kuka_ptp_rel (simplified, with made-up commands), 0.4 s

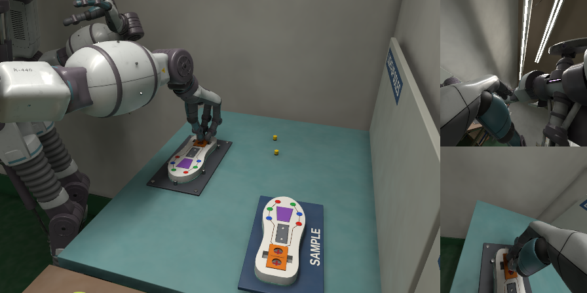R joints 24 62 -43 120 45 -49 18, 514 -250 53, 0 0 -100, 84 54 0, 0, tips 22 50 153, 34 65 155, 9 65 154. L joints -8 13 -6 133 127 -93 0, 163 39 345, -87 -49 0, -40 72 -57, 119, tips 21 13 152, 30 -130 154, 6 -130 154. Torso joints 568. Base. Camera 395 -1182 525, 16 86 -48, 99 -17 1

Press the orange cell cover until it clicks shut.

R: PTP_REL {A1 -0.03, A2 -0.08, A3 -0.04, A4 -0.14, A5 -0.05, A6 0.08, A7 -0.06}
R: SET_thumb({thumb_x 1.9, thumb_y 22.1, thumb_z -8.9})
R: SET_index({index_x -2.4, index_y -9.8, index_z -4.9})
R: SET_middle({middle_x -1.1, middle_y -11.4, middle_z -5.1})
